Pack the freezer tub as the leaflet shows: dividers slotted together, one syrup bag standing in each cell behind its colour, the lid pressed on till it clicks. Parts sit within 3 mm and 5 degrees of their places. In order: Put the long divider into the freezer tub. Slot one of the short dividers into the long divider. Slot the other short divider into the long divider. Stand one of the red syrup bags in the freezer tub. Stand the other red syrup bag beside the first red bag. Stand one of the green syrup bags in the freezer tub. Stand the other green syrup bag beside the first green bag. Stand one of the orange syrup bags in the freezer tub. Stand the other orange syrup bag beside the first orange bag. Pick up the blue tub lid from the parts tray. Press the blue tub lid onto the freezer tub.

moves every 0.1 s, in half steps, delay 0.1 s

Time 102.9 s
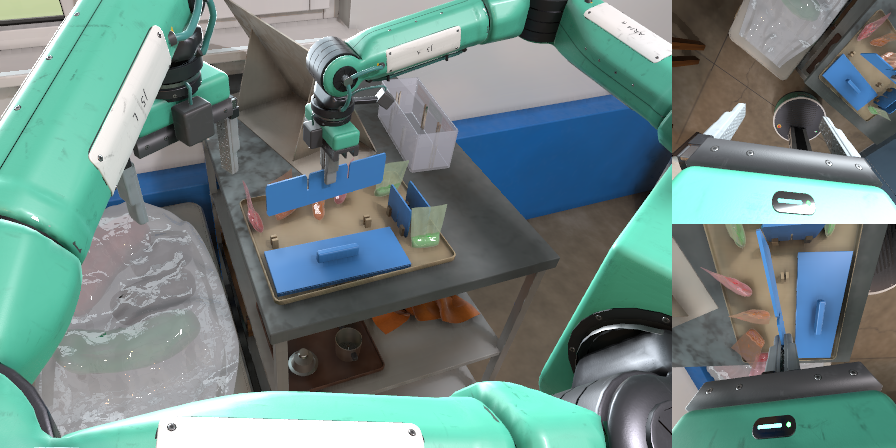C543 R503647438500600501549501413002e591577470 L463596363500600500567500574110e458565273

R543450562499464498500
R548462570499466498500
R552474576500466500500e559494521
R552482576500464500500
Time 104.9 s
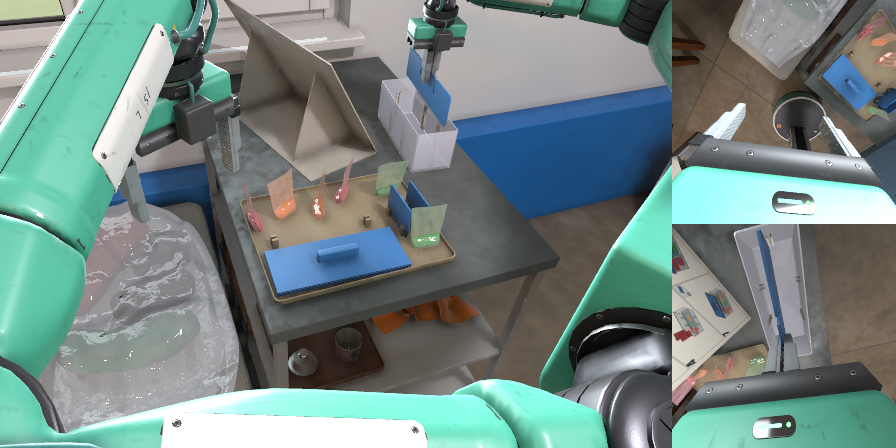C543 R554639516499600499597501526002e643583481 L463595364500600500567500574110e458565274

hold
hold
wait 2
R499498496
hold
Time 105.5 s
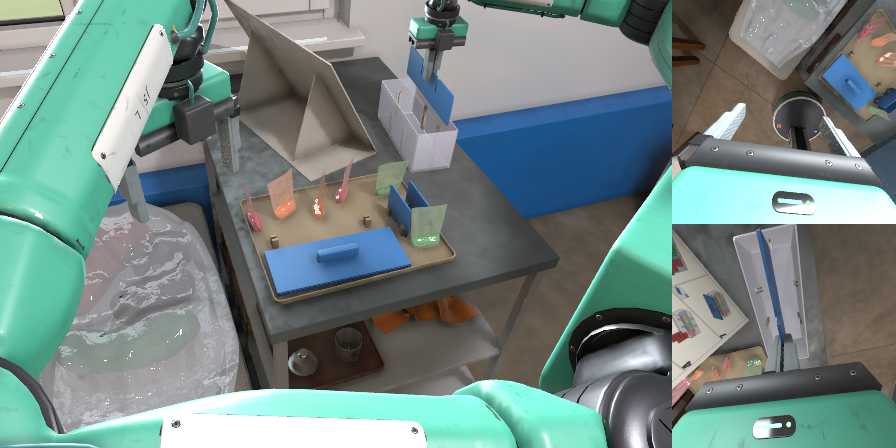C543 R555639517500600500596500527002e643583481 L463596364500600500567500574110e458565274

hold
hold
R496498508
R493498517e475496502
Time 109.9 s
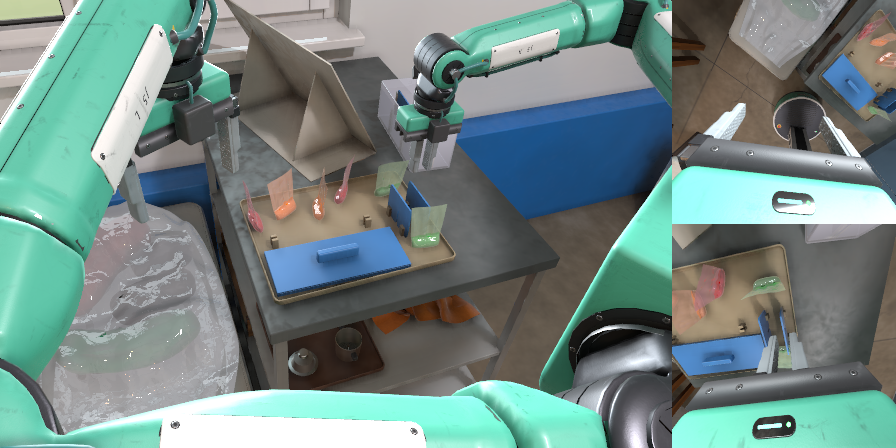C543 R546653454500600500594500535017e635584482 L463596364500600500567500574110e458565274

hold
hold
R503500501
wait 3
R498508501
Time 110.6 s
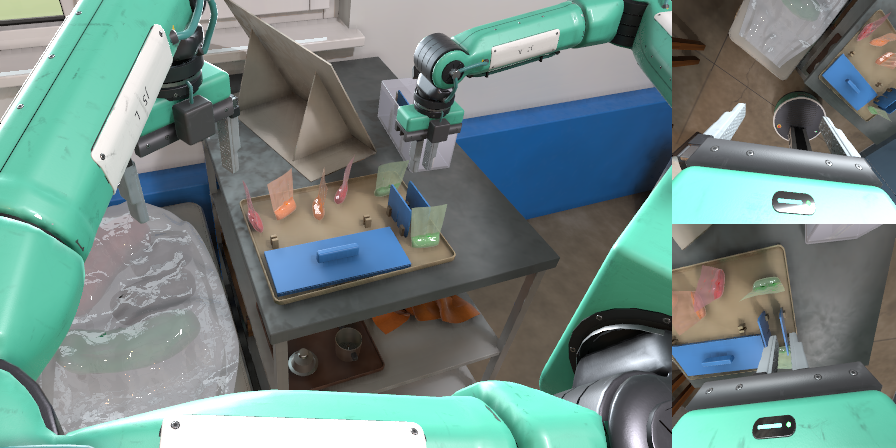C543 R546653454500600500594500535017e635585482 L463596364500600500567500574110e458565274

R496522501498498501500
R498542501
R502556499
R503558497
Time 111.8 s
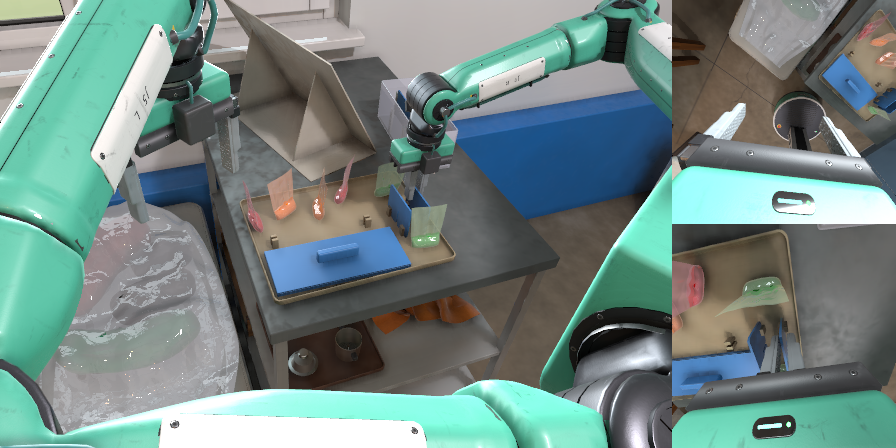C543 R545671454500600499593500536002e632592482 L463596364500600500567500574110e458565274

R502498499
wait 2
R502478499
R502456499
R502438499
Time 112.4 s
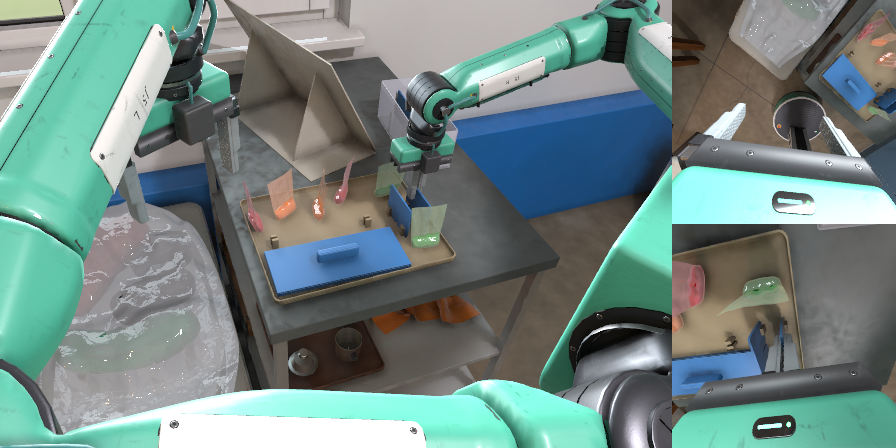C543 R545669454500600499593500536002e633591482 L463596364500600500567500574110e458565274

R503430501500504500500
R502432508500516500500
R504440518500526500500
R506448530500530500500
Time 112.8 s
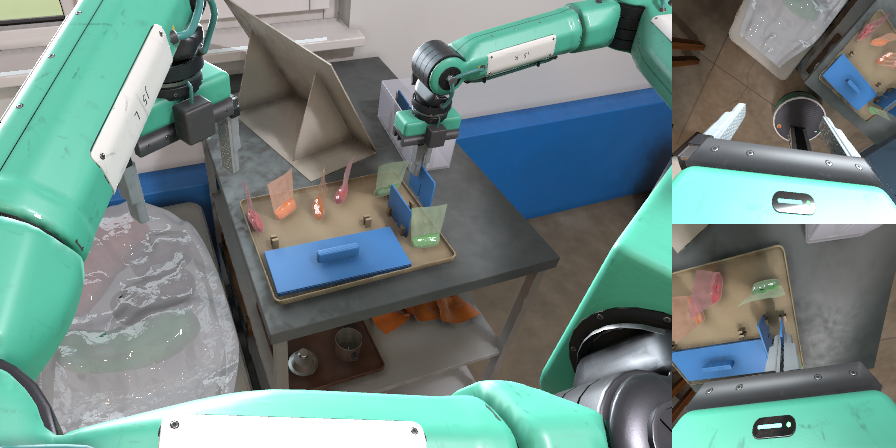C543 R545655455500600499595501530002e635586482 L463596364500600500567500574110e458565274

R506456538500532500500e512480498
R507466548500536500500e512484498
R507472554500536500500e512488498
R509480558502534499500
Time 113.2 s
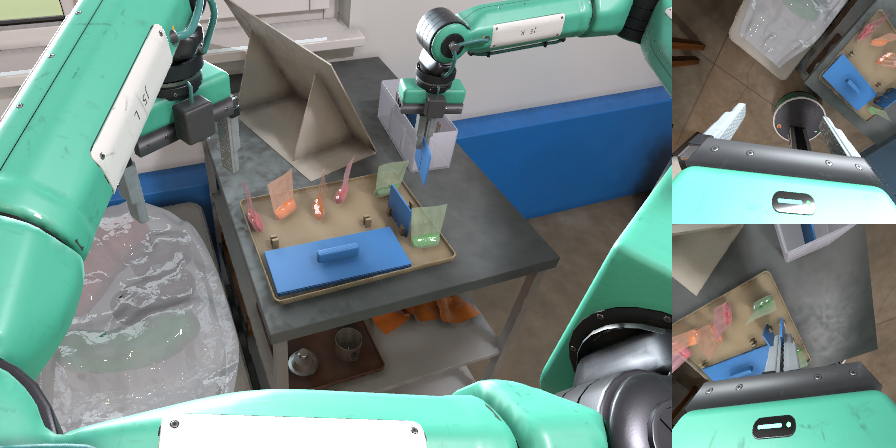C543 R546645464500600499600501506002e639582482 L463596364500600500567500574110e458565274

R509486558502534499500
R509492558500534500500
R509494558500534500500
R510498558500534500500
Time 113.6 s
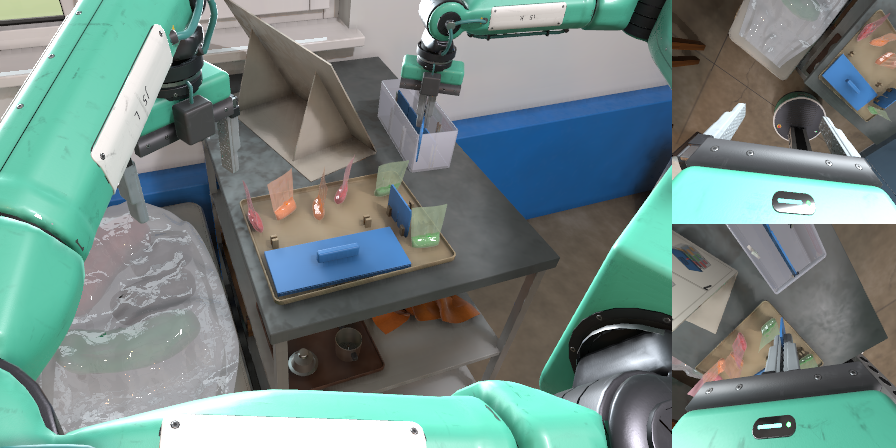C543 R548642477500600500598500479002e642581481 L463596364500600500567500574110e458565274

R511498560503536501500
R509498560503536501500
R509498558500534500500
R509498558500534500500
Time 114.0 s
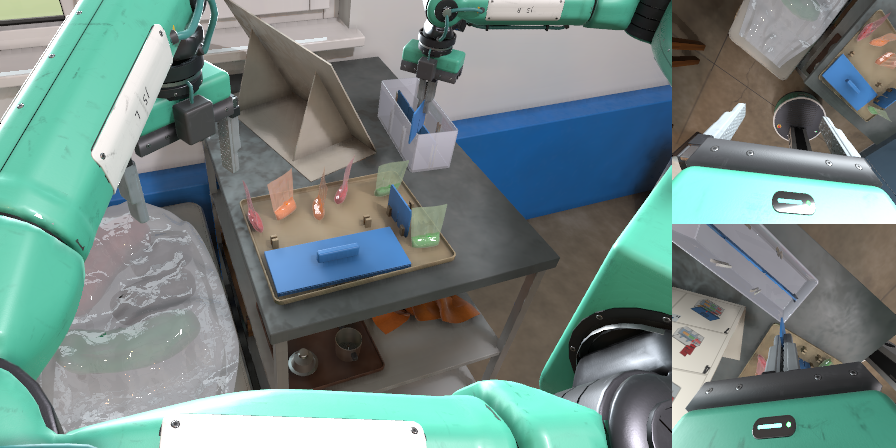C543 R550642493499600500587500450002e644582481 L463595364500600500567500574110e458565274

R509498560502534499500
R509498558502534499500e485494501
R509498558500534500500
R509496560501534502500
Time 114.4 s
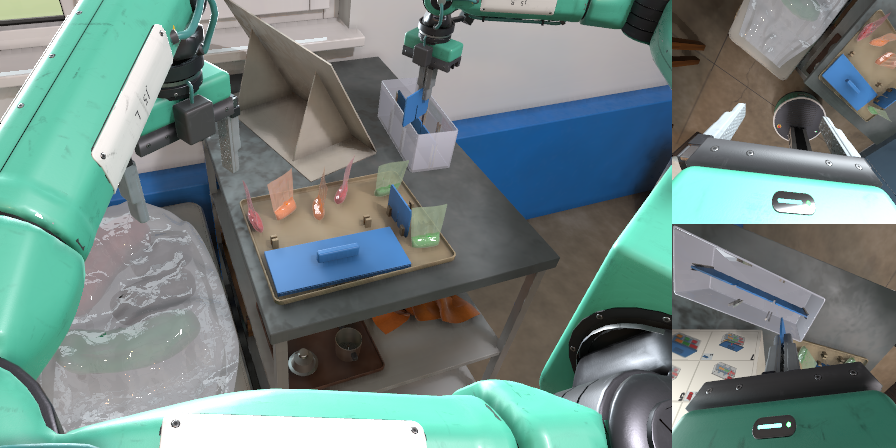C543 R551642506500600500571500429002e643581481 L463595364500600500567500574110e458565274

R511500560502536499500
R509498558502534499500
R509498558500534500500
R509498558501534502500
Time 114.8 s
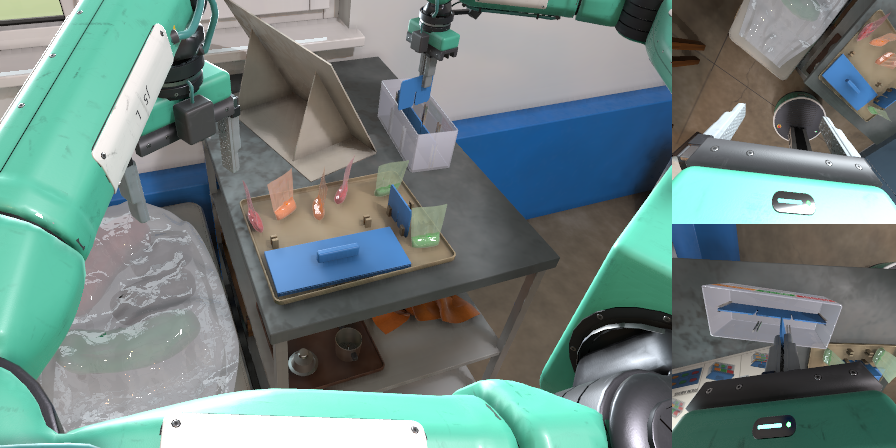C543 R553642518500600500552500415002e640582482 L463596364500600500567500574110e458565274

R508498556503532501500
R507498548502526499500
R507498540502518499500
R505496522502510499500
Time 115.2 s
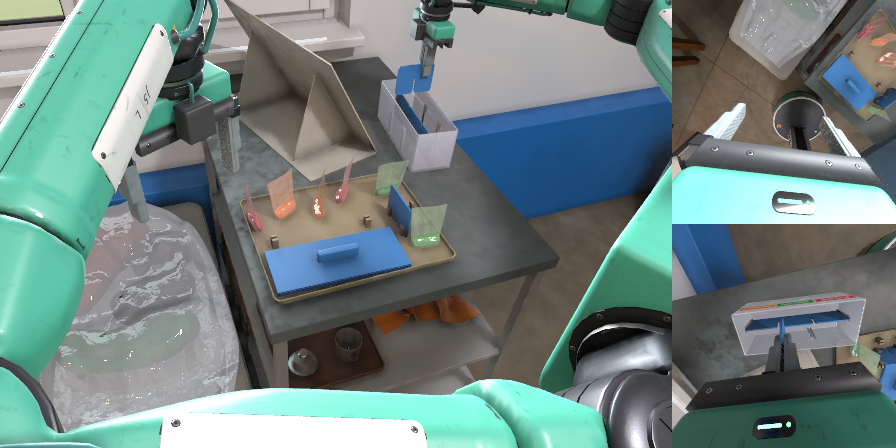C543 R555642531500600500530500405002e636583482 L463595364500600500567500574110e458565274

R501496504
hold
hold
hold
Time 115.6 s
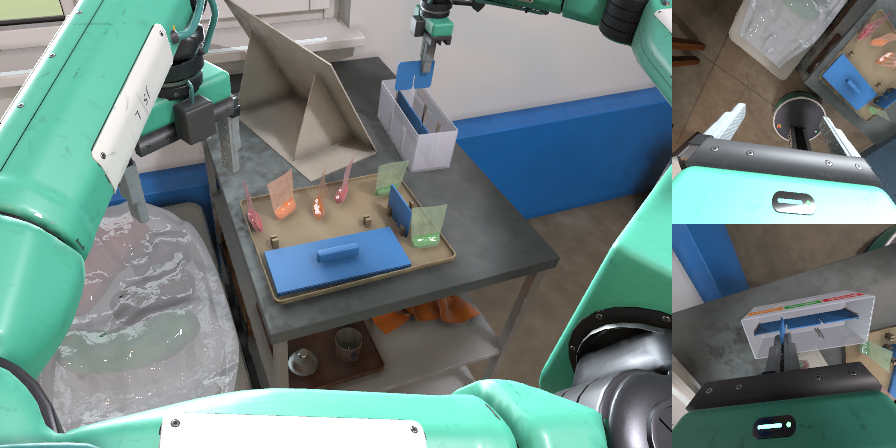C543 R555642534500600501526501403002e634583482 L463595364500600500567500574110e458565274

hold
R501502497
R501510496498500501500
R503528495
R501546497
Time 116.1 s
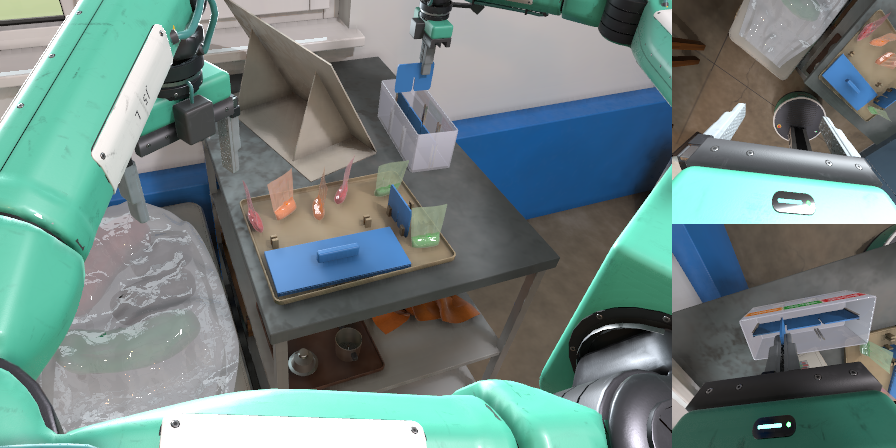C543 R555644534500600500526500403002e634584482 L463595364500600500567500574110e458565274

R501558497
R501562497
R503566497
R501564497e485524501
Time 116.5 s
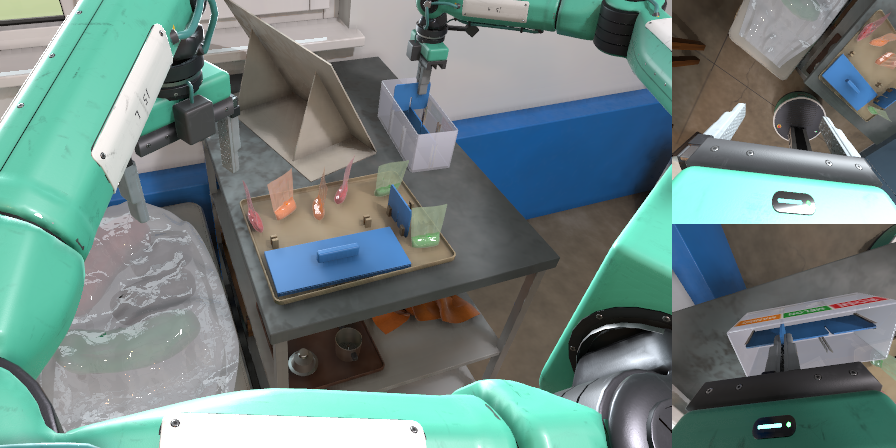C543 R555658533500600499526499403002e634589482 L463596364500600500567500574110e458565274

R501554497
R501540497
R501526497
R501514497500498500512
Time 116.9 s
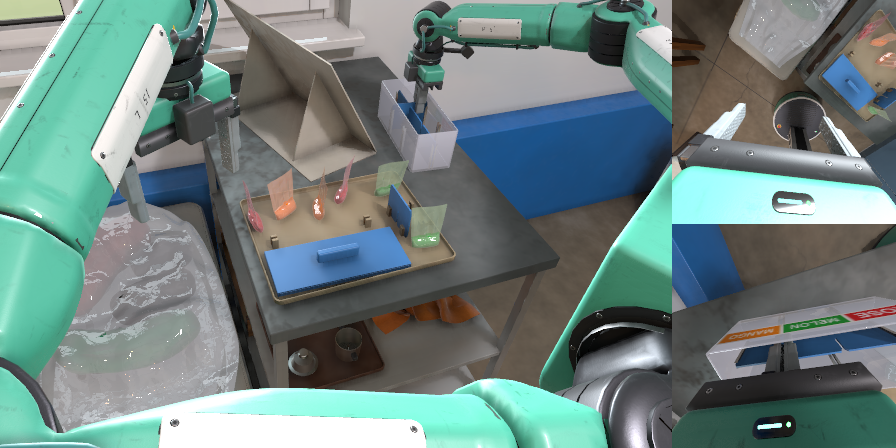C543 R555670533500600499526499403002e632594482 L463596364500600500567500574110e458565274

R501504497
hold
hold
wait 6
R499476498
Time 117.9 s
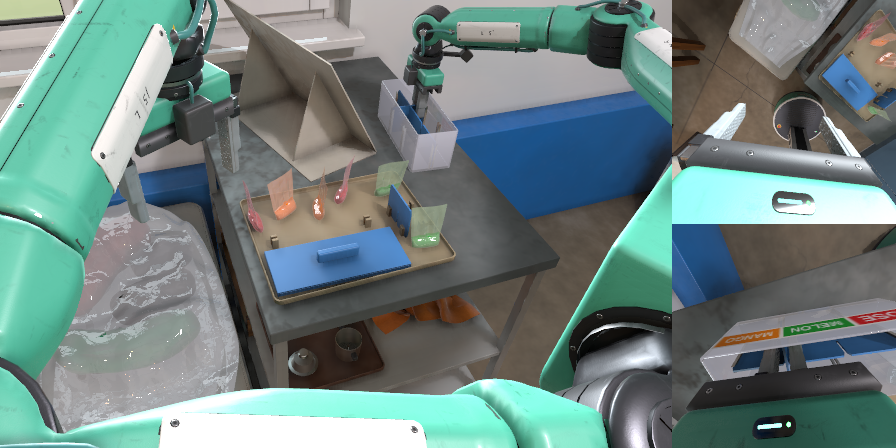C543 R555671533500600499527499404014e632595482 L463596364500600500567500574110e458565274

R499454496
R501432496
R499422492500498500500
R498430480500490500500
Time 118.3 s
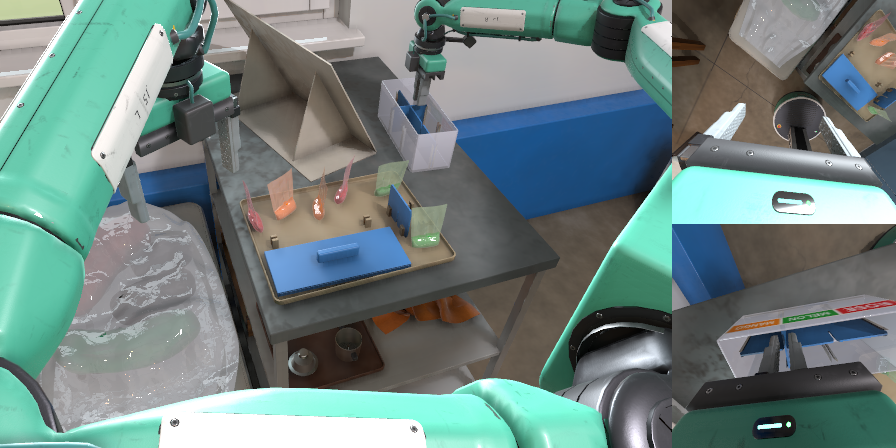C543 R555660533500600500527500404014e633591482 L463596364500600500567500574110e458565274

R495448466500480500500
R491464453500470500500
R488476443500466500503
R488488439500466500500
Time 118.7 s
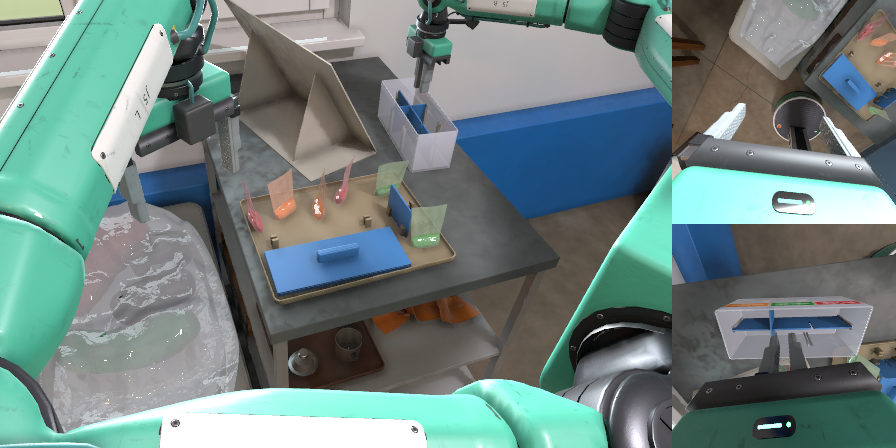C543 R553650525500600500544500410014e637586482 L463596364500600500567500574110e458565274

R488492439500466500500e502488499
R486496439500464500500e500492500 Le501496504
R488500437500464500500
R488502439498464501500
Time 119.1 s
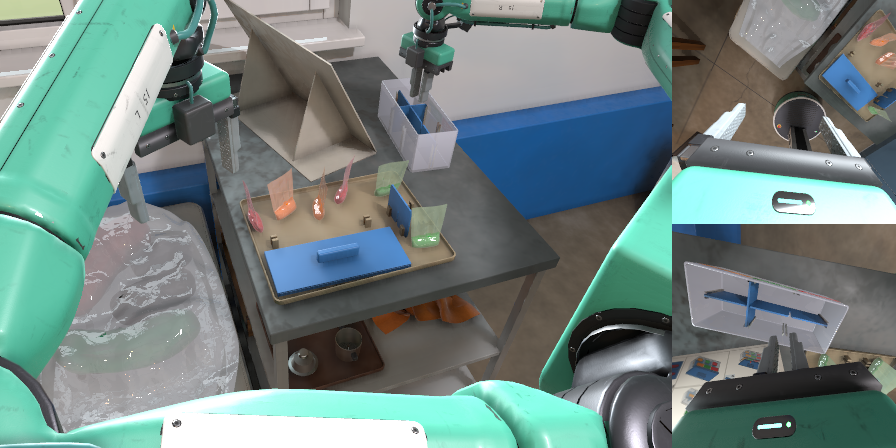C543 R550649511500600500566500425017e640584482 L463595364500600500567500574110e458565274

R488502439498464501500
R488502437500466500500
R488502437500466500500
R486502439500464500500
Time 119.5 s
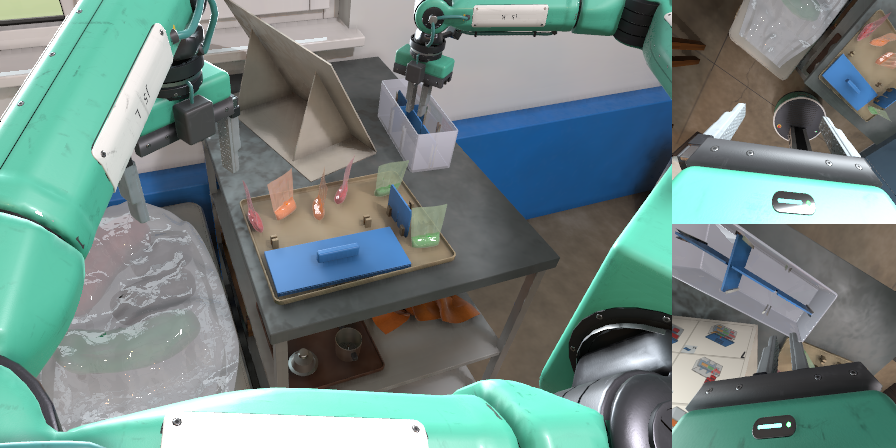C543 R547650498500600500584500446017e640584482 L463596364500600500567500574110e458564273

R486502439500464500500
R488502439498466501500e481494500
R488502439498466501500e481496500
R488502439500464500500e481498500
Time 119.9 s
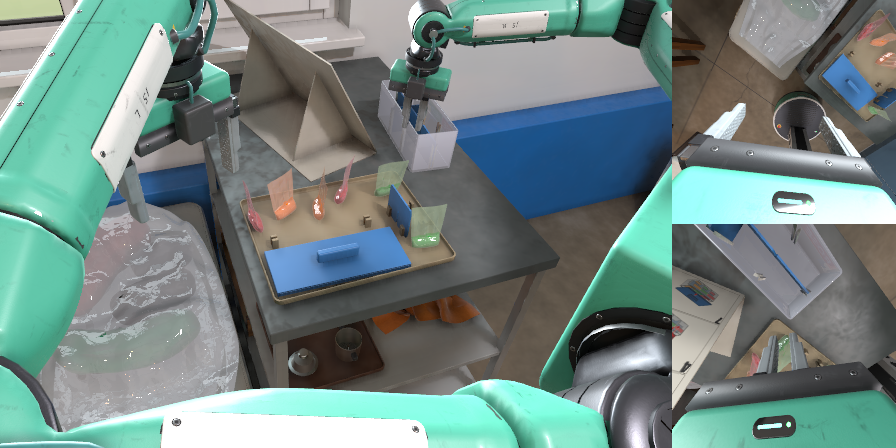C543 R544651485500600500596500471017e639584482 L463596364500600500567500574110e458564273

R488502437500464500500e475502500
R488502437500466500500
R488502439500466500500
R488502439500464500500
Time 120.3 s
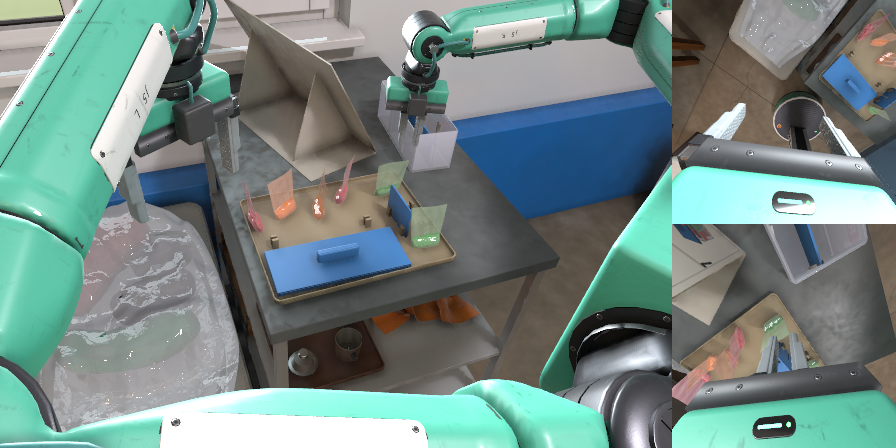C543 R541652471500600500600500498017e635584482 L463596364500600500567500574110e458564273

R488502439500464500500
R486502439500464500500
R487502441500466500500
R490502449498474501500
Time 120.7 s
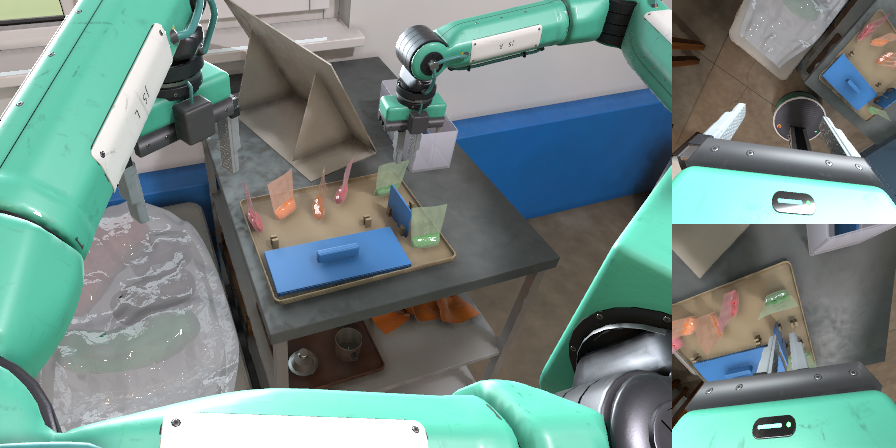C543 R538652458500600500597500525017e629584482 L463596364500600500567500574110e458564273

R492500456498482501500
R498500475
R501498491500498500500
R502498499e493494498
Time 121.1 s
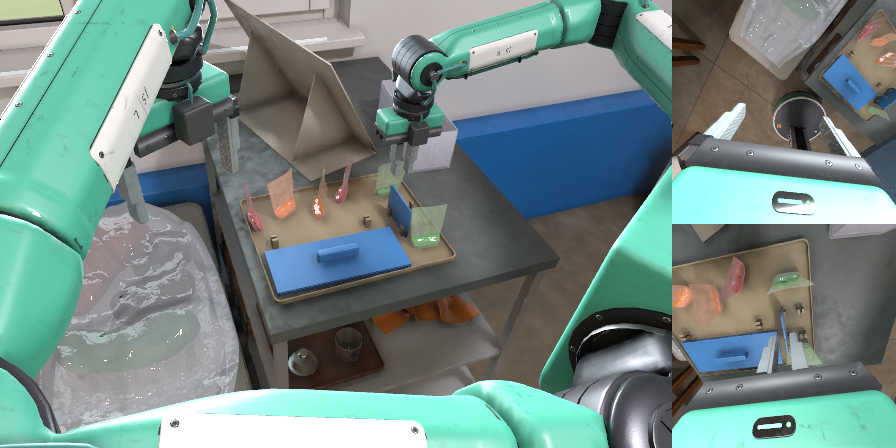C543 R536653450500600500593500536017e625585481 L463596364500600500567500574110e458564273

hold
hold
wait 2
R503500501
hold
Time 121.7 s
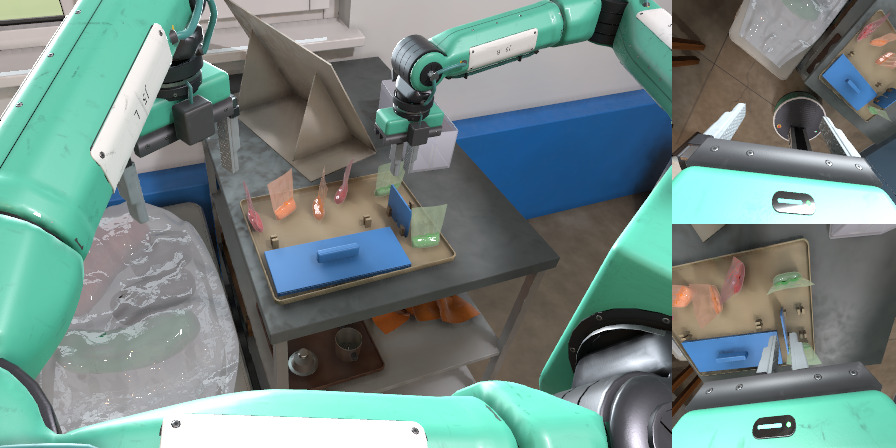C543 R536653450500600500593500536017e625584481 L463596364500600500567500574110e458564273

hold
hold
R502510499
R501522502502502499500
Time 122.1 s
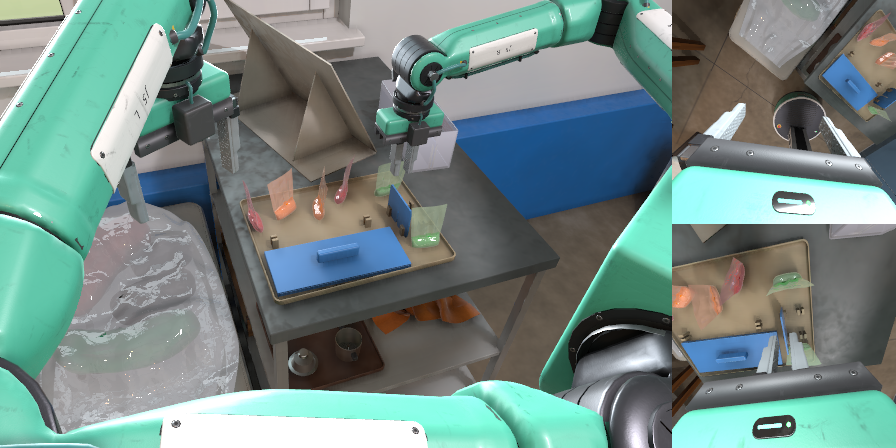C543 R536653450500600500593500536017e625584481 L463596364500600500567500574110e458564273

R501542502
R500556500
R501560497
R502550499
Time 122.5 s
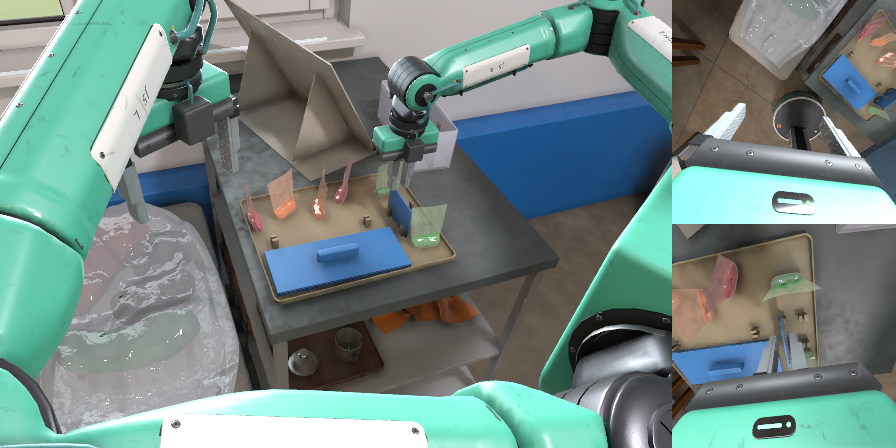C543 R536664451500600500594499535017e623588481 L463596364500600500567500574110e458564273

R502534499
R502518499
R501506497
hold
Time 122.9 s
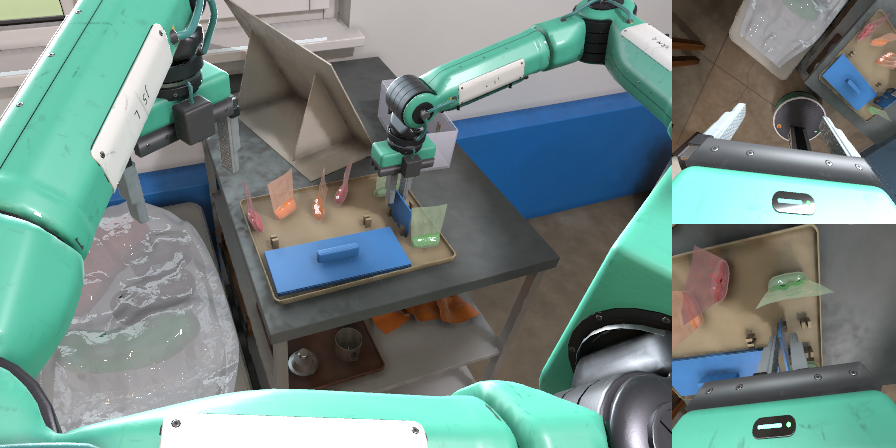C543 R536671451500600500594500535017e622592481 L463596364500600500567500574110e458564273

hold
R502498499500500500483
hold
hold
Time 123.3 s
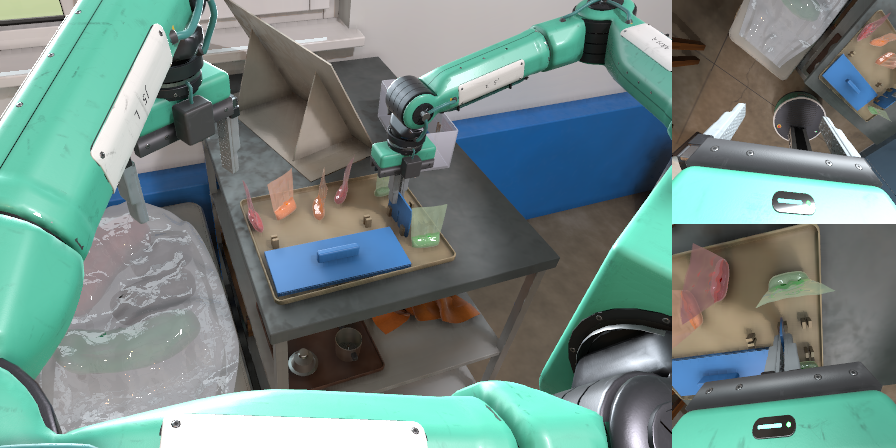C543 R536671451500600500594500535002e622592481 L463596364500600500567500574110e458564273

hold
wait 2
R502480499
R502460499
R502446499500504500500e502472499
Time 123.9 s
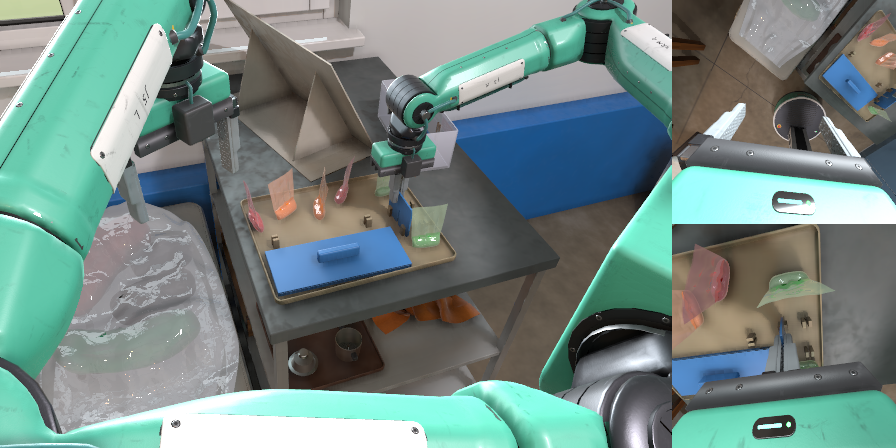C543 R536669451500600500594500535002e623592481 L463596364500600500567500574110e458564273

R503442501500508500500e502472499
R504442507500518500500e511474501
R507448515500528500500e508478499
R511454520500532500500e517480501
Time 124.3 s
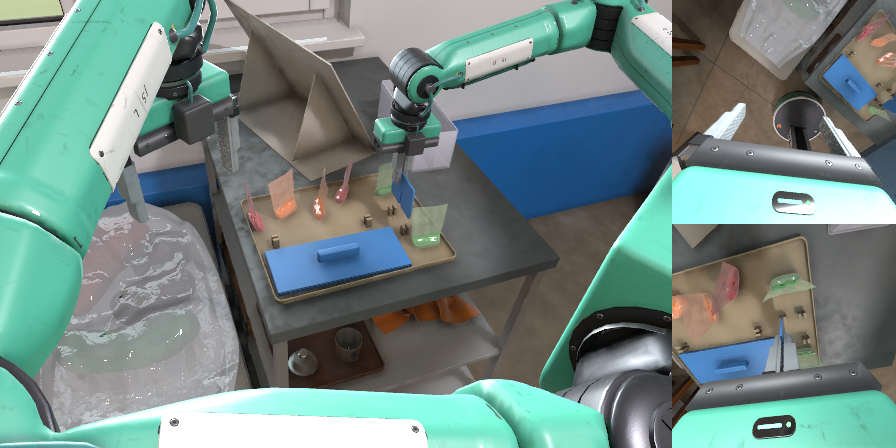C543 R536657452500600501596500528002e625586481 L463595364500600500567500574110e458564273

R513456527500532500500
R515462533500534500500
R517468539500534500500
R518474542500534500500
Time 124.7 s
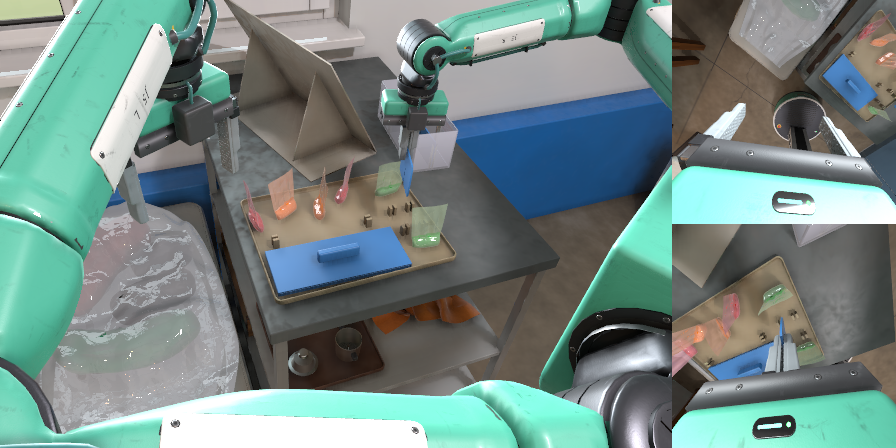C543 R539648458500600500600500503002e630582481 L463596364500600500567500574110e458564273

R519478546500534500500
R521484546500534500500
R521488546500534500500
R519490546500534500500
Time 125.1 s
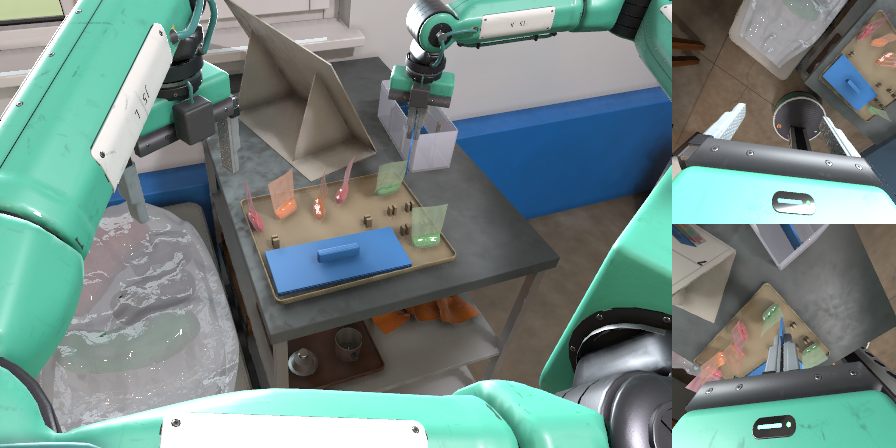C543 R543643468500600500597500477002e636581481 L463596364500600500567500574110e458564273

R520494548500534500500
R522496548500532500500
R522498548502534499500e516496499
R522498548502534499500
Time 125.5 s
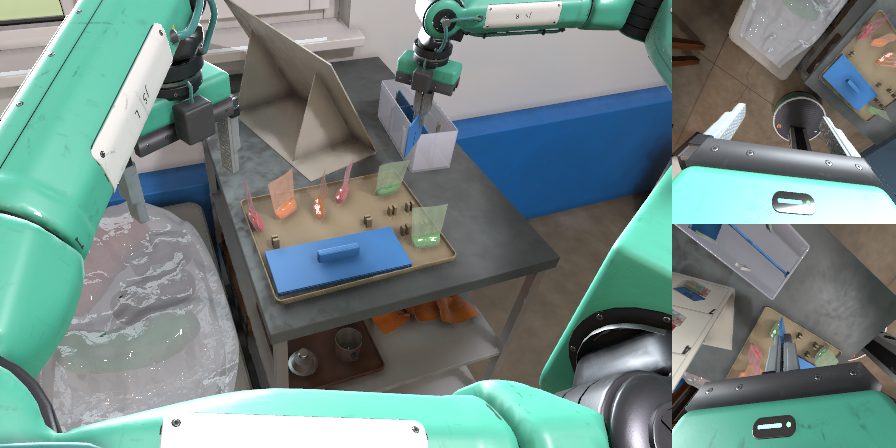C543 R547642479500600499588500452002e641581481 L463596364500600500567500574110e458564273

R520496548500532500500
R520498548500534500500
R520500548502534499500
R522498548502534499500
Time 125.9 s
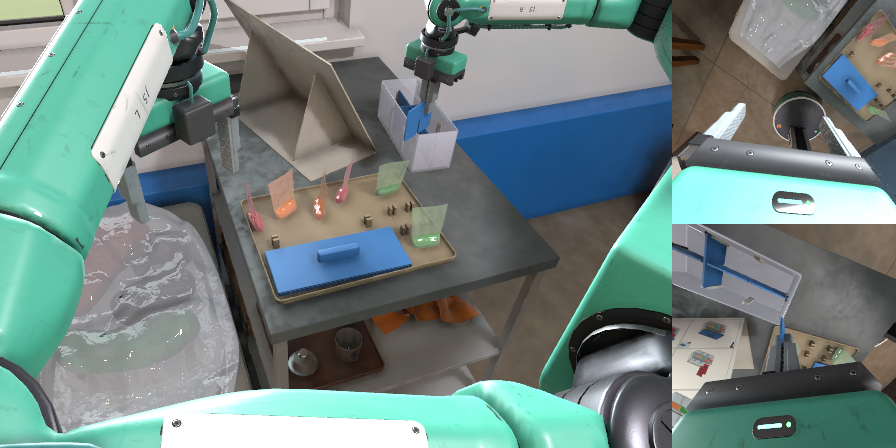C543 R551642490500600499572499431002e645581481 L463596364500600500567500574110e458564273

R521498546501534502500
R519498546501534502500
R520498548500534500500
R520498548500534500500
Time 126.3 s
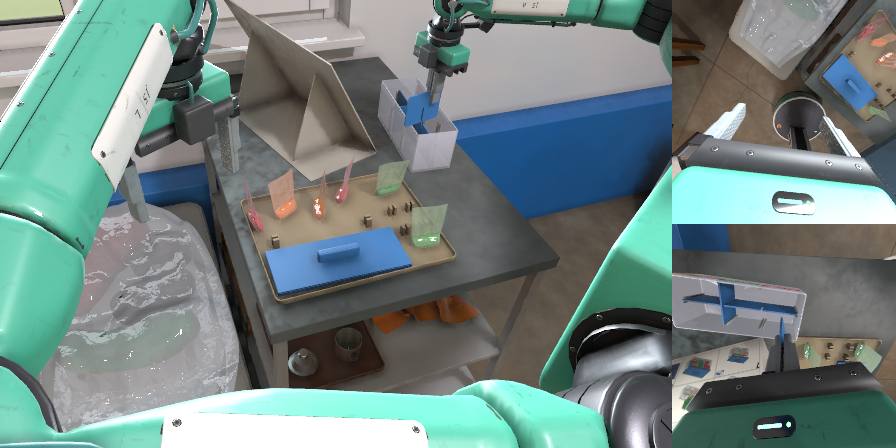C543 R556642501500600500552500414002e648582481 L463595364500600500567500574110e458564273

R519498546502532499500e502498499
R517498541502524499500e496492499
R515498533500516500500e496496499
R509496516500508500500e496506501
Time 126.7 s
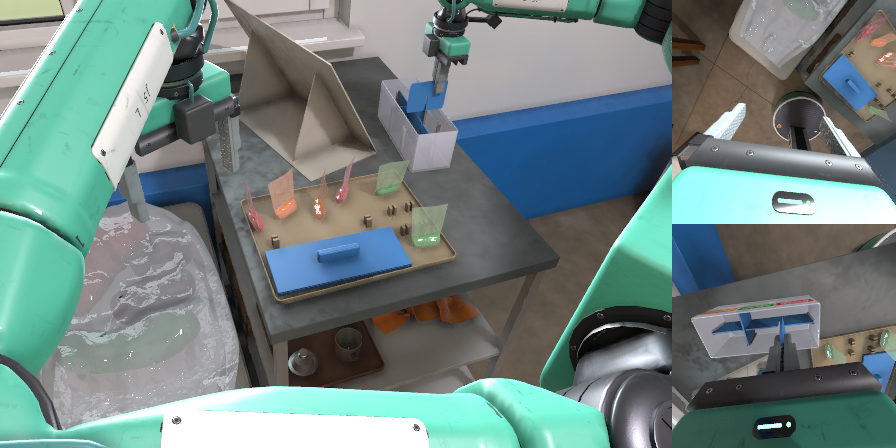C543 R560642511500600500530500405002e649581481 L463596364500600500567500574110e458564273

R503496503e496504501
Re494496500
hold
hold
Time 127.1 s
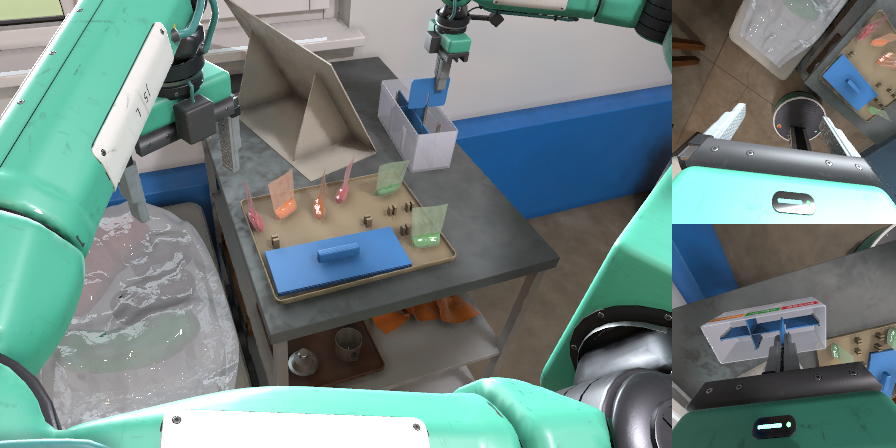C543 R561642514500600500527500404002e649582481 L463596364500600500567500574110e458564273

hold
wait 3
R501498496
hold
hold
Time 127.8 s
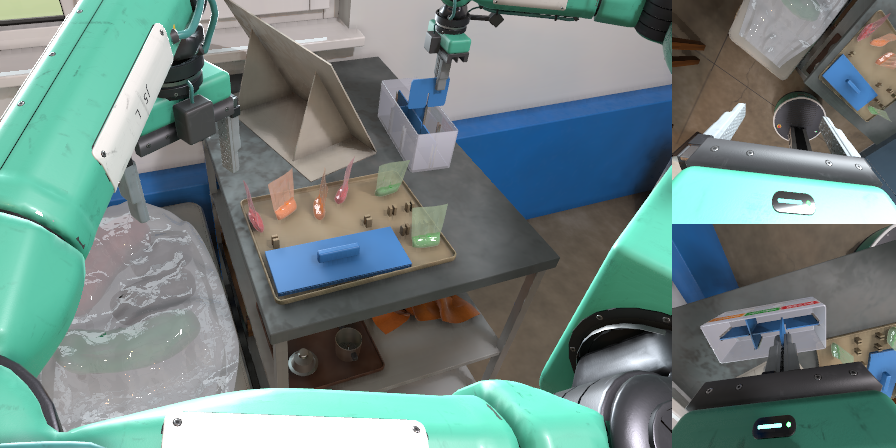C543 R560642514500600500527500404002e649581481 L463596364500600500567500574110e458564273

hold
R500510500500502500500
R500526500
R502548499
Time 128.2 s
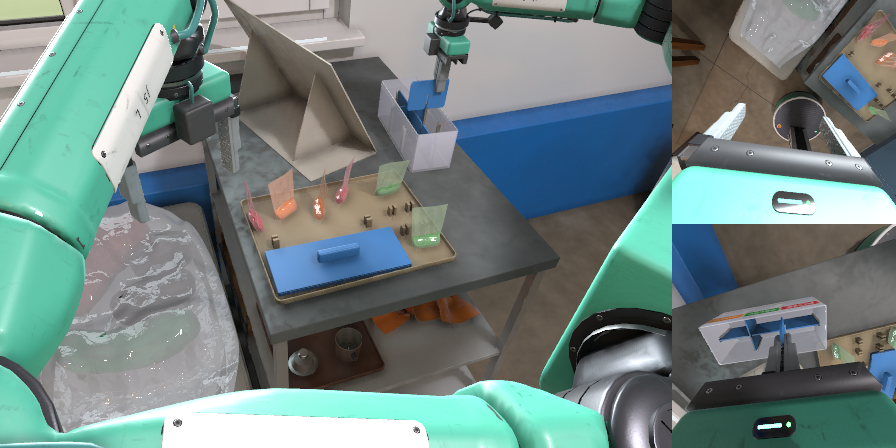C543 R560644514500600499526499403002e649582481 L463595364500600500567500574110e458564273

R502564499503500501500
R502572499
R501574497
R501568497
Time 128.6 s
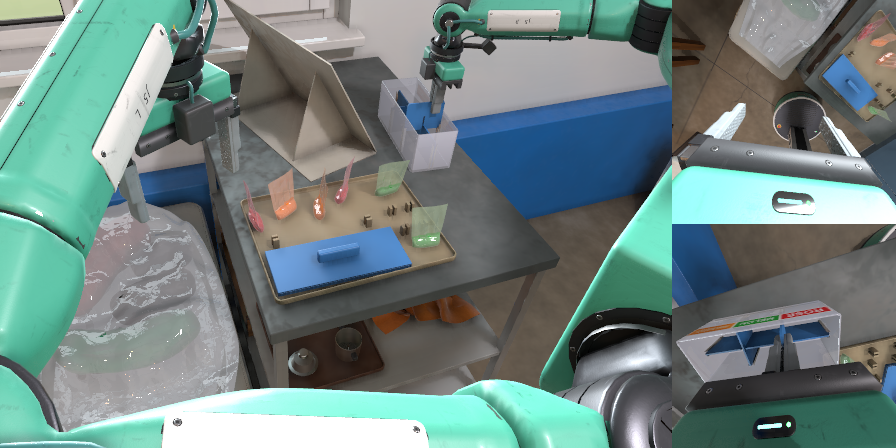C543 R560659514500600500526500403002e648587481 L463596364500600500567500574110e458564273

R501558497
R501538497
R501520497500500500512
R501508497
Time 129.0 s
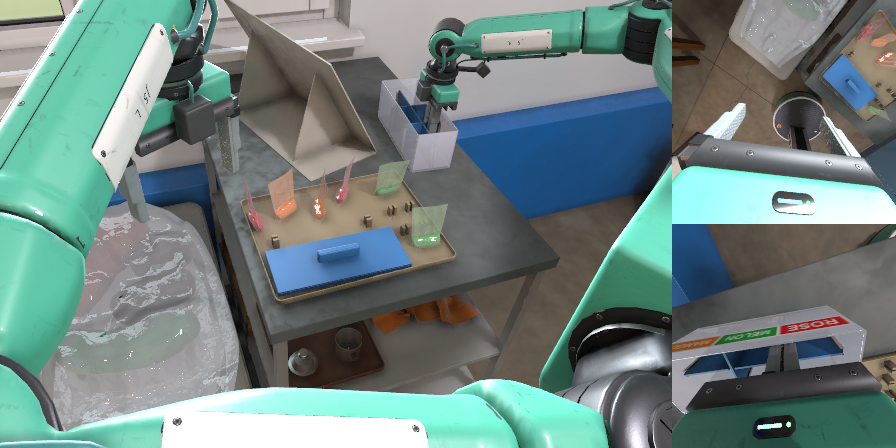C543 R560670514500600500526500403002e647592482 L463596364500600500567500574110e458564273

hold
hold
hold
hold
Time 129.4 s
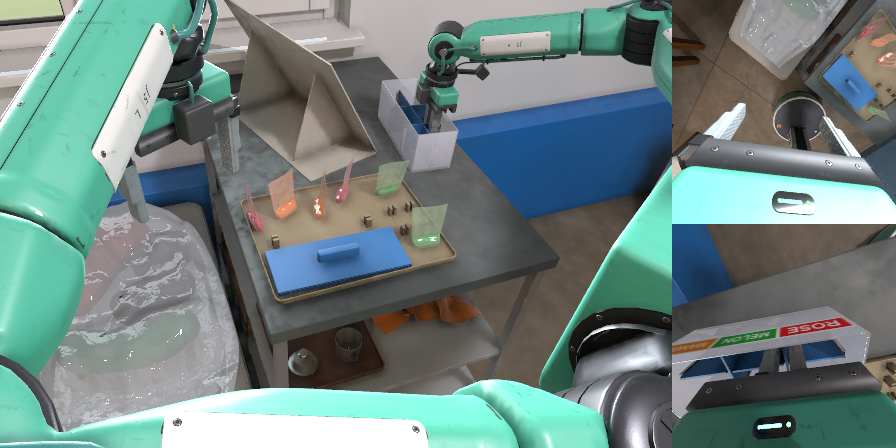C543 R560671514500600500526500403014e647592482 L463596364500600500567500574110e458564273

hold
hold
R500476500
R501452497
R502426493e504468499
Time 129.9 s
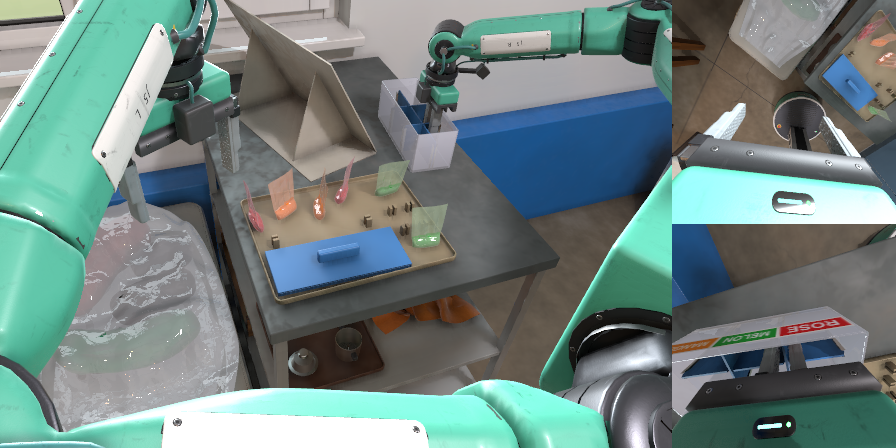C543 R560669514500600500526500403014e647592482 L463596364500600500567500574110e458564273

R503408482500498500500
R507418451500488500500
R516444421500478500500
R520470405500472500500
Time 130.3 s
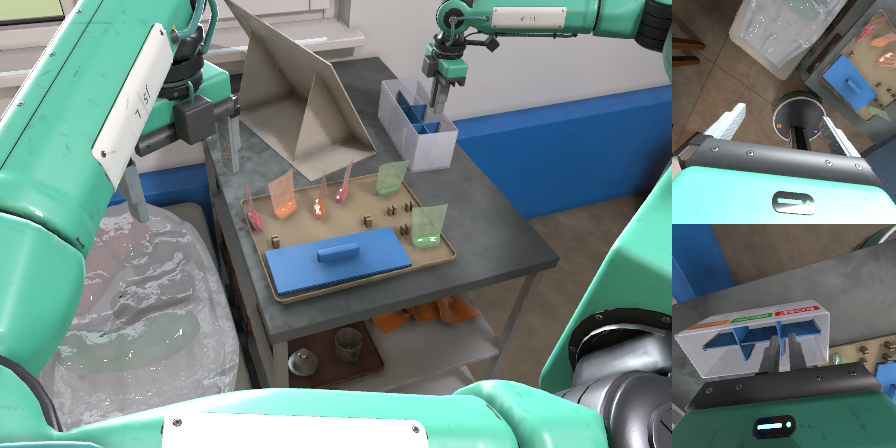C543 R561652509500600500530500405014e651585481 L463596364500600500567500574110e458564273

R519488397498470501508
R513500393498470501500
R503504392499468498500
R483506396499468498500e477494506
